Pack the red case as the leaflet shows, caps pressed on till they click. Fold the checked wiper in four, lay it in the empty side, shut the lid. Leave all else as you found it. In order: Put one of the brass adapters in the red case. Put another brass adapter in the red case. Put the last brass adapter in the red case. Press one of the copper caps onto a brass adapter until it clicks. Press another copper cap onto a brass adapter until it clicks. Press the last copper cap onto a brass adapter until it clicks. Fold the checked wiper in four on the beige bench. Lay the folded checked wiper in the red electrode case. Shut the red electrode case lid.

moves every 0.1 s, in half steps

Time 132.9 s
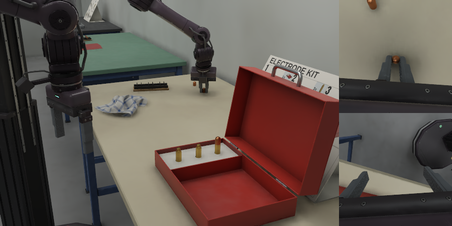C521 R443590434500600500430500571110e381493404 L536629653507590542599500484015e469521622

L495468497
L494440489498502501500
L491438461495512504500e488464546
L486450427494522506500e494472532
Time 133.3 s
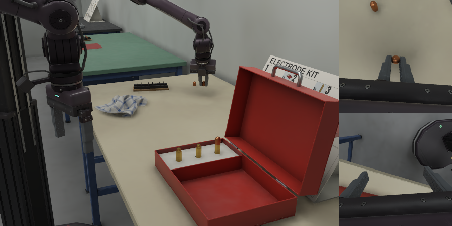C521 R443590434500600500430500571110e381493404 L535618647508591540597501477015e466516631

L482464401492530509500e499484515
L481476386491534511500
L482482382491538511500
L482486382490540509500
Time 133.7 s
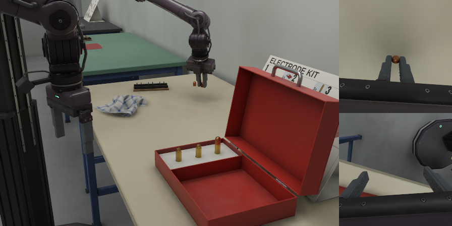C521 R443590434500600500430500571110e381493404 L531613622511594531587506452015e465513634

L480488382489542510500
L480488382489546510500
L480488382490550508500
L480490382489552506500
